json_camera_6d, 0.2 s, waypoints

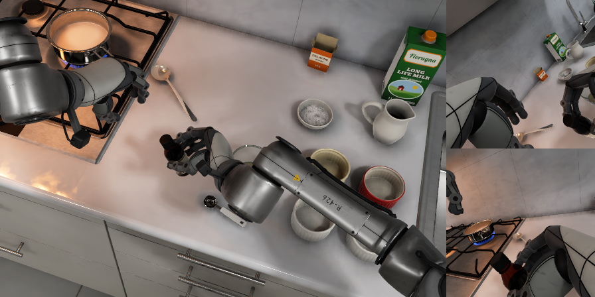R -92 11 1017, -78 14 60, 26 -81 53, 31, tips 15 27 134, 25 73 135, 6 74 135, -11 72 131. L -174 -77 924, 8 33 94, -66 73 -19, 39, tips 14 -23 134, 25 -78 135, 7 -78 135, -10 -44 71. Camera 1867, 6 -56 -82
{"right": {"position": [-0.092, 0.011, 1.017], "rotation": [-0.565, -0.572, -0.594, 0.260, -0.807, 0.530], "gripper": 0.031, "thumb": [0.015, 0.027, 0.134], "index": [0.025, 0.073, 0.135], "middle": [0.006, 0.074, 0.135], "ring": [-0.011, 0.072, 0.131]}, "left": {"position": [-0.174, -0.077, 0.924], "rotation": [0.749, 0.602, -0.276, -0.657, 0.729, -0.193], "gripper": 0.039, "thumb": [0.014, -0.023, 0.134], "index": [0.025, -0.078, 0.135], "middle": [0.007, -0.078, 0.135], "ring": [-0.010, -0.044, 0.071]}}

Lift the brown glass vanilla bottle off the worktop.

{"right": {"position": [-0.102, 0.025, 1.012], "rotation": [-0.425, -0.607, -0.671, 0.280, -0.794, 0.540], "gripper": 0.016, "thumb": [0.017, 0.060, 0.122], "index": [0.023, 0.055, 0.129], "middle": [0.006, 0.064, 0.132], "ring": [-0.011, 0.068, 0.129]}, "left": {"position": [-0.151, -0.057, 0.921], "rotation": [0.668, 0.663, -0.340, -0.743, 0.624, -0.243], "gripper": 0.039, "thumb": [0.014, -0.023, 0.134], "index": [0.025, -0.079, 0.136], "middle": [0.007, -0.079, 0.136], "ring": [-0.010, -0.044, 0.071]}}
